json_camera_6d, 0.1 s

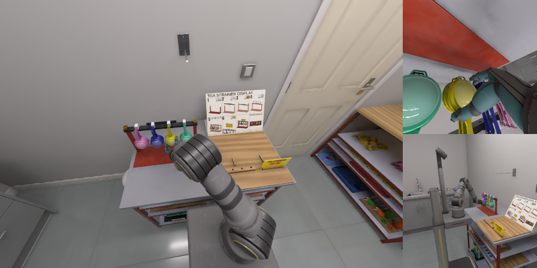R -173 48 783, -14 -76 64, -68 54 49, 79, tips 13 -4 104, 18 87 105, 3 86 105. Base. Head -8 47. Camera 1554, 0 -68 -73
{"arm": {"position": [-0.173, 0.048, 0.783], "rotation": [0.721, 0.360, 0.593, -0.678, 0.544, 0.495], "gripper": 0.079, "thumb": [0.013, -0.004, 0.104], "index": [0.018, 0.087, 0.105], "middle": [0.003, 0.086, 0.105]}, "base": [0.000, 0.000, 0.000], "head": [-0.139, 0.821]}

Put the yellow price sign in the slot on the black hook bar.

{"arm": {"position": [-0.173, 0.048, 0.783], "rotation": [0.721, 0.360, 0.593, -0.678, 0.543, 0.495], "gripper": 0.076, "thumb": [0.013, -0.006, 0.104], "index": [0.018, 0.084, 0.105], "middle": [0.003, 0.084, 0.105]}, "base": [0.000, 0.000, 0.000], "head": [-0.140, 0.821]}
